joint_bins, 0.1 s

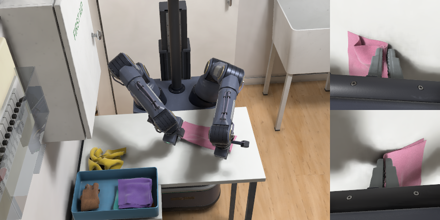R joints -12 47 14 70 -4 91 -35, 455 -18 902, -46 22 -86, -78 37 51, 2. L joints -10 59 4 41 -28 115 -100, 545 176 903, -46 21 -86, 78 -36 -51, 8. Torso joints 395. Base. Camera 1709 -53 2169, -75 -1 -66, 3 100 -5

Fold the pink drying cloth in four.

128 126 128 130 127 126 128 40 128 127 129 129 129 126 128 40 128 128 128 128
